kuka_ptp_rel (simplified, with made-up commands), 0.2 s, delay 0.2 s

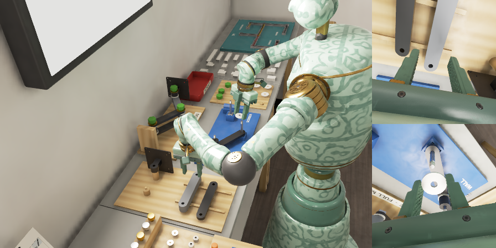R joints 65 15 -73 122 108 -133 85, 343 4 138, 11 13 -99, -86 50 -3, 37. L joints 66 70 -71 113 108 -102 -13, 415 353 100, 0 -1 -100, 100 6 0, 48. Torso joints 333. Base. Camera -27 1202 1018, 38 -71 -59, -91 -41 -8

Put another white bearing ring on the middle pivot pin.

R: GRIP(27.2)
L: PTP_REL {A1 -0.47, A2 0.74, A3 0.24, A4 -1.09, A5 -0.05, A6 0.84, A7 -2.11}
